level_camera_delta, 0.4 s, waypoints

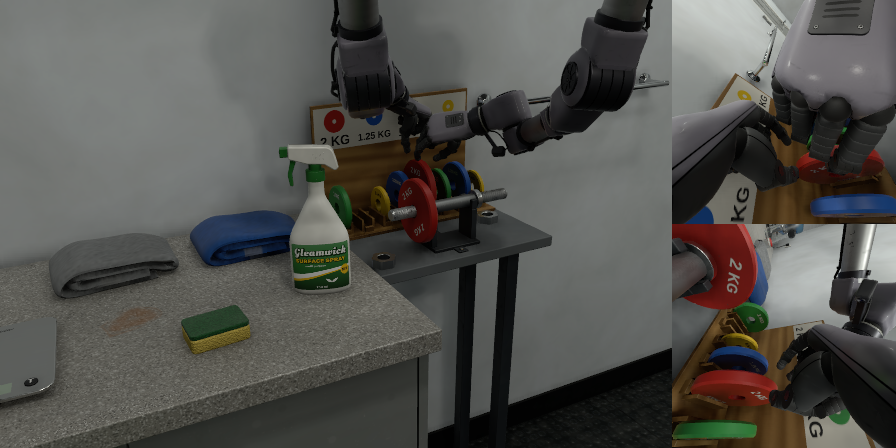R 200 370 1365, -32 70 64, -95 -27 -17, 18, tips 15 24 124, 22 69 126, 5 44 74, -11 40 66, -27 38 59. L 175 356 1419, -3 97 25, -76 14 -63, 18, tips 15 -23 125, 22 -69 126, 5 -44 74, -11 -40 66, -27 -38 59. Base. Camera 529, -2 36 93, 100 5 0

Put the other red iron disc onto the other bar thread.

R500519500500500500501t500500500i500499500m500500500r500500500l500500500 L499520500500500500501t500500500i500500500m500500500r500500500l500500499 B500500500
